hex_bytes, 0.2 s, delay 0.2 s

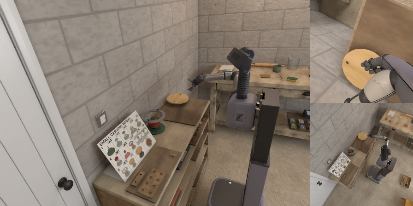R 261 741 1729, -56 8 83, 13 99 0, 81, tips 13 -11 103, 17 88 105, 3 89 105, -11 90 102. Base. Camera 976, -5 47 88, 99 11 0

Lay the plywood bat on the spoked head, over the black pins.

7E78C981280080080018F80086780C80978080480377E8017FE797802800800800
